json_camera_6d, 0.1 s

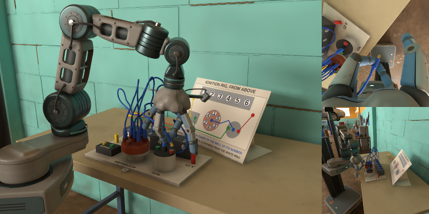R 22 89 948, -9 93 35, -69 20 -70, 9, tips 0 -14 155, 98 0 155, 0 14 157, -98 0 156. Base. Camera 529, -2 -96 -27
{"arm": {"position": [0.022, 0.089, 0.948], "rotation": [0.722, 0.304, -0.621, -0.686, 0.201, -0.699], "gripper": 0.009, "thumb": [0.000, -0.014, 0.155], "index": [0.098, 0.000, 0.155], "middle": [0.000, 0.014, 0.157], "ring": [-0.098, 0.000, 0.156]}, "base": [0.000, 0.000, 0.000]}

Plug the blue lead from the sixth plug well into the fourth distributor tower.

{"arm": {"position": [0.035, 0.084, 0.968], "rotation": [0.751, 0.294, -0.591, -0.654, 0.216, -0.725], "gripper": 0.000, "thumb": [0.000, 0.003, 0.146], "index": [0.098, 0.000, 0.155], "middle": [0.000, -0.013, 0.139], "ring": [-0.097, 0.000, 0.156]}, "base": [-0.015, 0.000, -0.042]}
